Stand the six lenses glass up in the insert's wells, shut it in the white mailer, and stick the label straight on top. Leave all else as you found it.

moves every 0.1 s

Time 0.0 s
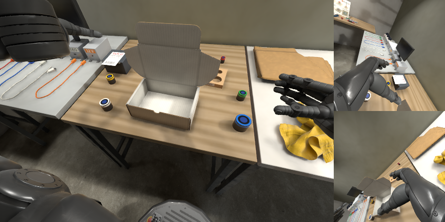C551 R551551301415506553553516583096t515488623i521606624m504606625r487607622l472604602e603607213 L436537352520549585598498478096t515512623i521394624m504394625r487393622l472396602e378515282 E527543

R501499499 L501499499
R500497499 L500497499
R500492499e503490496 L500492499e500489496
R500486498501500500500e504480492 L500485498501500500500e501478493
R500479498e504473489 L500479497e502469492
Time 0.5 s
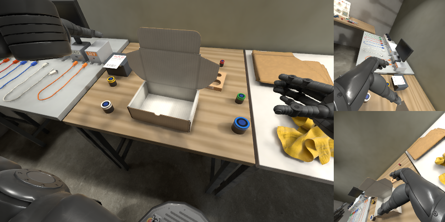C550 R552551303415506553553515583096t515488623i521606624m504606625r487607622l472604602e606607213 L437537354520548585598498478096t515512623i521394624m504394625r487393622l472396602e379514283 E527543

R500476498e503470492 L500476497e502467493
R501472499e503468495 L500471499e502465492
R501474500e502470495 L501473500e503466493
R501477500e501472494 L501476500e502469495
R501479500e500474494 L501478500e502471496
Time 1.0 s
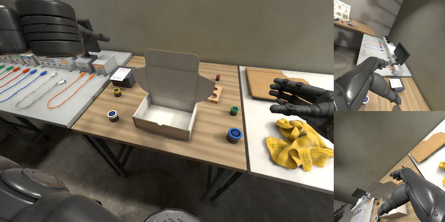C548 R555551308416506553553515583096t515488623i521606624m504606625r487607622l472604602e610603216 L440537360520548585597498478096t515512623i521394624m504394625r487393622l472396602e384509286 E527543

R501480500e499476494 L501480500e502472496
R500481500e498477494 L501481500e502473497
R501480500e499475494 L501479500e502473497
R501478500e500475495 L500478500e502473497
R501479500e499475495 L501479500e502473497
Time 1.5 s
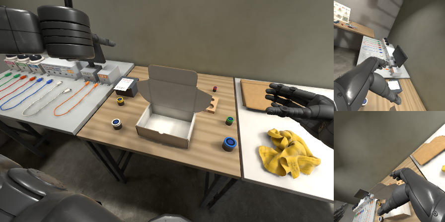C545 R558553313416506553554515583096t515488623i521606624m504606625r487607622l472604602e612604218 L442539365521548585597498478096t515512623i521394624m504394625r487393622l472396602e388508289 E527543

R501480500e499475496 L501479501e502473498
R501480501e500476496 L501479501e502474498
R501479501e500475497 L501479501e502474498
R501480500e500476496 L501481500e502475499
R501481500e500476496 L501480500e502475499
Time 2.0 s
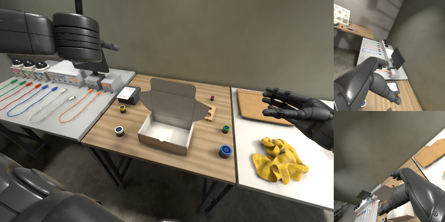C544 R560554317416506553554515583096t515488623i521606624m504606625r487607622l472604602e614603219 L444540369521548585597498478096t515512623i521394624m504394625r487393622l472396602e390506292 E527543

R501481501e500476497 L501479501e502475499
R501479501e501475498 L501478501499500500500e502474499
R501480500499500500500e501476496 L501480500e502475499
R501485500e500478493 L501485500e502476501
R501491500e500484494 L501491500e502483501
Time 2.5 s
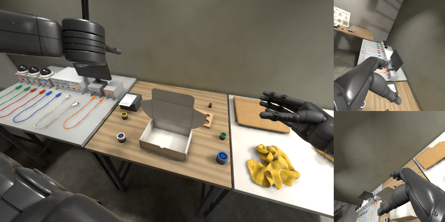C543 R561557319416507553554516583096t515488623i521606624m504606625r487607622l472604602e615602219 L445542371521548585597498478096t515512623i521394624m504394625r487393622l472396602e392505293 E527543

Re501493497
hold
L501498500
hold
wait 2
R501499500 Lm500503500
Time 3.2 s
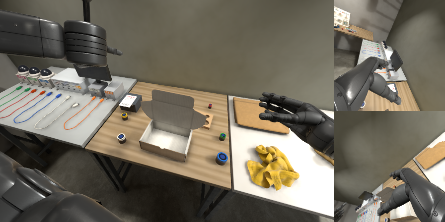C543 R561557319416507553554516583096t515488623i521606624m504606625r487607622l472604602e615601218 L446543371521549585597498478096t515512623i521394624m504394625r487393622l472396602e393504293 E527543

Li498500500m500520498r500513502l500503502
Li496500500m500547483r501546492l502524507
Li495500500m502556459r502561468l506556494
Lm502540454r502550450l507561465
Li498500500m502516467r501521456l504539454
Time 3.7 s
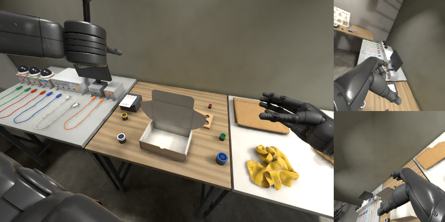C543 R561557319416507553554516583096t515488623i521606624m504606625r487607622l472604602e615601218 L446543371521549585597498478073t515512623i516395624m506453589r489455593l477451597e393504293 E527543

Lr501505475l502510464
Lm500501495l500500488
Lm500500498r501500496l501500498
Rm500497500 Lr500500498l501500498
Ri498500500m500480498r500487501l500497502 Ll500499497
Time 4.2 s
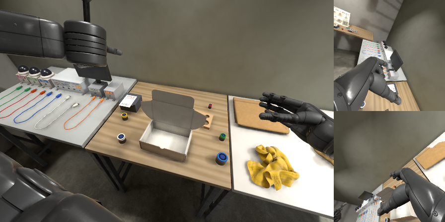C543 R561557319416507553554516583096t515488623i521606624m504604625r487606622l472604602e615601218 L446543371521549585597498478072t515512623i516395624m506456574r490460567l479462562e393504293 E527543

Ri496500500m501453483r500460494l502476507 Ll500499497
Ri495500500m502444459r502439468l506444494
Rm502460454r503448451l507439465
Ri498500500m501484467r502475452l504461454
Rm501497486r501495473l502490464
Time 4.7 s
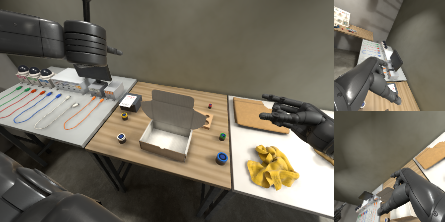C543 R561557319416507553554516583071t515488623i516604624m506544577r490540571l478538569e615601218 L446543371521549585597498478072t515512623i516395624m506456574r490460566l479461560e393504293 E527543

Rl500500488
Rl501500498
Rm500500499l501500498 L501500500
Rl501500498 L501504500499500497500
L503509499497500493500e496504499
Rl500500499 L505516498494501488500e495505498
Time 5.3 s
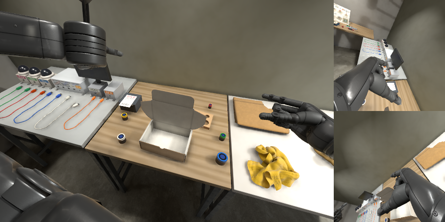C543 R561557319416507553554516583072t515488623i516605624m506544574r490540566l479538561e615601218 L446544371522549584597495478072t515512623i516395624m506456574r490460566l479461560e392505294 E527543

L507521496492501483500e492508498
L511526494490500477500e489513499
Rl500501499 L516530492487499472500e488516499
L522532489485499467500e487519499
L528530486483498462500e486522500
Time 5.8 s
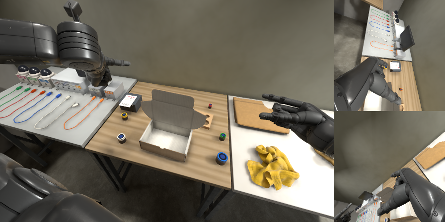C543 R561557319416507553554516583072t515488623i516605624m506544574r490540566l479539560e615601218 L452557368542551575587455482072t515512623i516395624m506456574r490460566l479461560e387511293 E527543

L534527483481496458500e486525501
L541522480478494453500e487528502
L547513478475492449500e487531503
L551502477472490446500e488534504
L552490478469488444500e490537506
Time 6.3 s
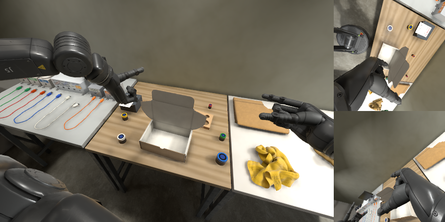C543 R561557319416507553554516583072t515488623i516605624m506544574r490540566l479539560e615601218 L476567356570527566515404523072t515512623i516395624m506456574r490460566l479461560e381525294 E527543

L550479482465487443500e492538508
L545468487461486442500e495540510
L538460494457485442500e498542512
L530456502454486443500e500541513
L522456510450486444500
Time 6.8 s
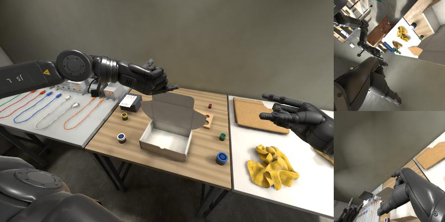C543 R561557319416507553554516583072t515488623i516605624m506544574r490540566l479539560e615601218 L497550351566506574429475566072t515512623i516394624m506456574r490460566l479461560e378544299 E527543

L513462518448487448500
L508471524446489450500
L505481529444490453500
L505494531444491458500
L506506530444491462500
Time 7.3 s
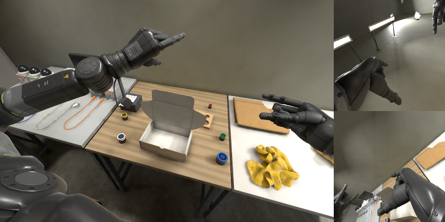C543 R561557319416507553554516583072t515488623i516605624m506544574r490540566l479539560e615601218 L500539363563527572447583515072t515512623i516395624m506456574r490460566l479461560e385562308 E527543

L509519526446492467500
L512528520447493472500e523524519
L516534513449494477500e523518519
L518537505453494483500e522514518
L520539497457495487500e521513516
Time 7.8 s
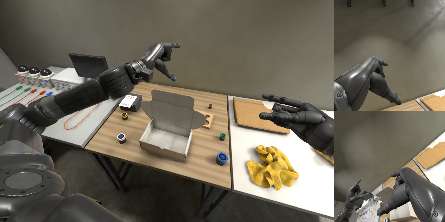C543 R561557319416507553554516583072t515488623i516605624m506544574r490540566l479539560e615601218 L506552371574549546488577437072t515512623i516395624m506456574r490460566l479461560e396573318 E527543

L520537491460495491500e521511515
L519535487464496494500e521508514
L516532485470496497500e519506512
L514527484475497500500e516503511
L511521484479498501500
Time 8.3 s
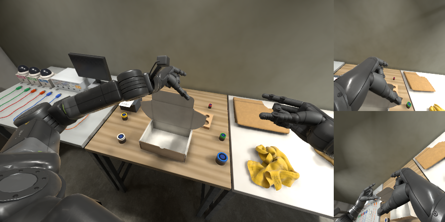C543 R561557319416507553554516583072t515488623i516605624m506544574r490540566l479539560e615601218 L516573364578561513502519402072t515512623i516395624m506456574r490460566l479461560e406577325 E527543

L508516486484498501500
L505512489488499501500
L504507492493500501500
L502503496497500501500
hold
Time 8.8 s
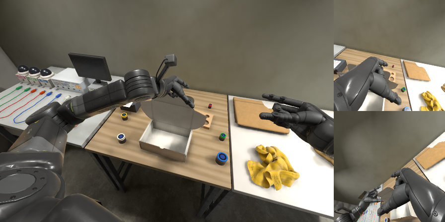C543 R561557319416507553554516583072t515488623i516605624m506544574r490540566l479539560e615601218 L519579359577564503504500400072t515512623i516395624m506456574r490460566l479461560e410579327 E527543

hold
hold
hold
L499498499
L499497499
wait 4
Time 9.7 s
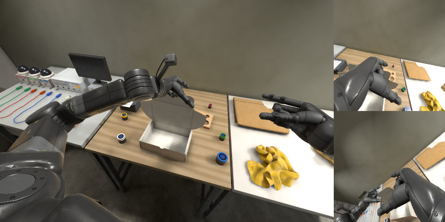C543 R561557319416507553554516583072t515488623i516605624m506544574r490540566l479539560e615601218 L519578359577564503504500400072t515512623i516395624m506456574r490460566l479461560e410579327 E527543

R499498499500500502500
R497497498499499506500e500500498
R494496496498497511500
R492494494497495516500e500500495
R491491493496494522500e501501495
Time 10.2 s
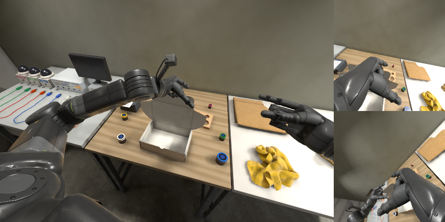C543 R559555318414495550547526584072t515488623i516605624m506544574r490540566l479539560e614602217 L519578359577564503504500400072t515512623i516395624m506456574r490460566l479461560e410579327 E527543

R491489491494493527500e501500494
R491487490492491533500e499502493
R493484490490490538500e499502492
R496484490487490542500e499502491
R501483490485488546500e499502490
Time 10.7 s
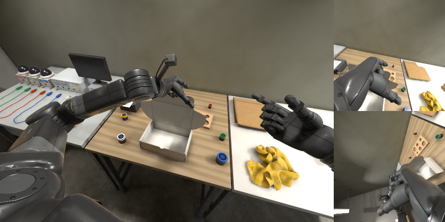C543 R555547313424451542508557582072t515488623i516605624m506544574r490540566l479539560e614602214 L519578359577564503504500400072t515512623i516395624m506456574r490460566l479461560e410579327 E527543

R506482491483487550500e499502489
R512484493480486555500e499502489
R517487496478485557500e499502489
R522492499476484561500e498503489
R527498502475484563500
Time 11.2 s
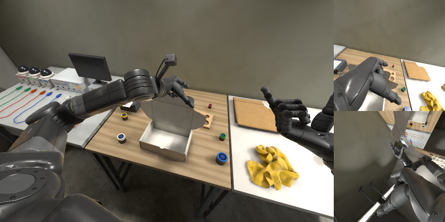C543 R566539311490419558424544547072t515488623i516605624m506544574r490540566l479539560e614603208 L519578359577564503504500400072t515512623i516395624m506456574r490460566l479461560e410579327 E527543

R530505505475484565500
R531513507475484566500
R531521509474485568500
R531529509475486569500
R528536508476488568500e498501487
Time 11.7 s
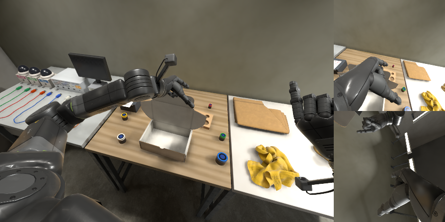C543 R585551317539478590417449524072t515488623i516605624m506544574r490540566l479539560e613604202 L519578359577564503504500400072t515512623i516395624m506456574r490460566l479461560e410579327 E527543

R524542507477490568500e499499487
R520546504478493567500e499498488
R516549501479497564500e498499488
R512551498480500562500e499499489
R507550495481502558500e499498490
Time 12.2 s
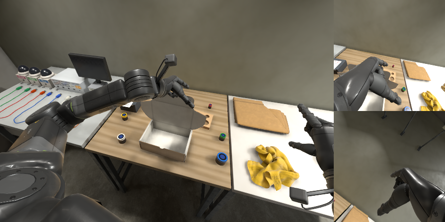C543 R592579318512548587507412548072t515488623i516605624m506544574r490540566l479539560e612603195 L519578359577564503504500400072t515512623i516395624m506456574r490460566l479461560e410579327 E527543

R503548492482505554500e499499491
R500546490482507549500e499498492
R498543488483508544500e500498493
R497538487484509539500e500498493
R496534486485509534500e500498494
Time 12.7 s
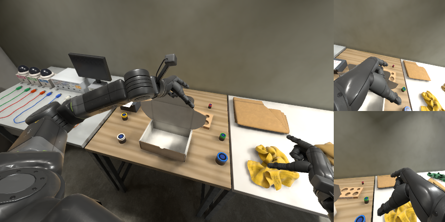C543 R591601312476565572566457561072t515488623i516605624m506544574r490540566l479539560e611603191 L519578359577564503504500400072t515512623i516395624m506456574r490460566l479461560e410579327 E527543

R495529487487509528500e500498495
R495523488489508522500e501498497
R496518490491506517500e501498497
R496513492493505513500e500499498
R498507495495503508500
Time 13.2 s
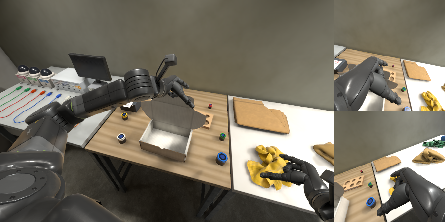C543 R588613306459565564583497556072t515488623i516605624m506544574r490540566l479539560e611602189 L519578359577564503504500400072t515512623i516395624m506456574r490460566l479461560e410579327 E527543

R499503498
hold
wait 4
R500499499
R500498499
hold
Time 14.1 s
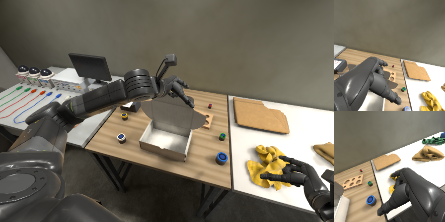C543 R588614305458565563584501555072t515488623i516605624m506544574r490540566l479539560e611602188 L519578359577564503504500400072t515512623i516395624m506456574r490460566l479461560e410579327 E527543

hold
hold
B501501500
B506505499
B514512498
B523521496
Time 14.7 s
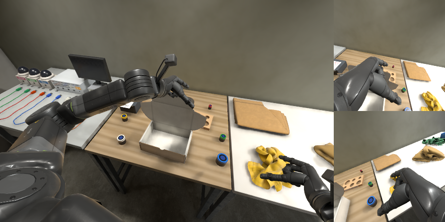C543 R587613306458565564584501555072t515488623i516605624m506544574r490540566l479539560e611602191 L519578359577564503504501400072t515512623i516395624m506456574r490460566l479461560e410579329 E527543

R498501506 B530528495
B537534494
B543538493
B546541493
B548544492
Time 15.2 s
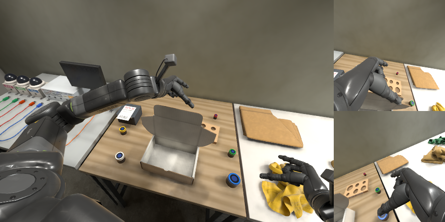C543 R588613306458565563584501555072t515488623i516605624m506544574r490540566l479539560e611602189 L519578359577564503504500400072t515512623i516395624m506456574r490460566l479461560e410579327 E527543

B547543492
B546541493
B543539494
B539535494
B534530494
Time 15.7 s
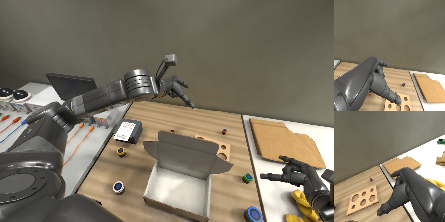C543 R588614305458565563584501555072t515488623i516605624m506544574r490540566l479539560e611602187 L519579359577564503504500400072t515512623i516394624m506456574r490460566l479461560e410579326 E527543

B526524495
B518516497
B510509499
hold
hold
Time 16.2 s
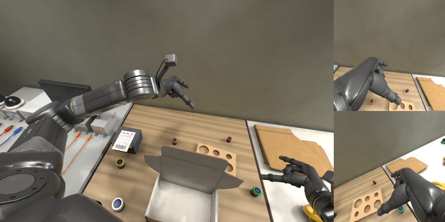C543 R588614305458565563584501555072t515488623i516605624m506544574r490540566l479539560e611601186 L519579358577564503504500400072t515512623i516394624m506456574r490460566l479461560e411579325 E527543

hold
hold
hold
hold
hold
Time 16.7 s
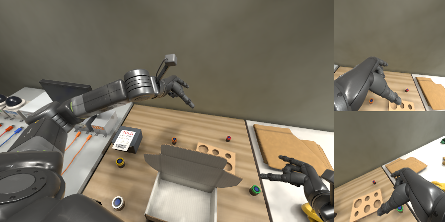C543 R587613306458565563584501555072t515488623i516605624m506544574r490540566l479539560e611602188 L519578359577564503504500400072t515512623i516395624m506456574r490460566l479461560e410579327 E527543

hold
hold
E492506
E470522
E444542
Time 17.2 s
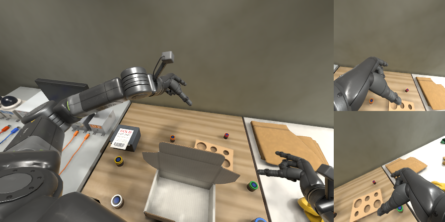C545 R585613309455565562581501558072t515488623i516605624m506544574r490540566l479539560e612601193 L514578360577564506507500400072t515512623i516395624m506456574r490460566l479461560e406578324 E524545

E430553
E437547
hold
hold
hold
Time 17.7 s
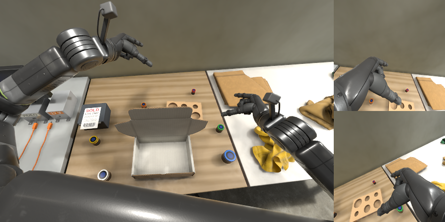C557 R560609333440565547562501578072t515488623i516605624m506544574r490540566l479539560e619598230 L478574363572564527535500406072t515512623i516395624m506456574r490460566l479461560e384575298 E508557

hold
hold
hold
hold
R497504508500498500500t500504501i500496501 L493506500501499501500t500496501i500504501
R494510518500496499500t500510501i500491501 L485514500503497502500t500490501i500509501
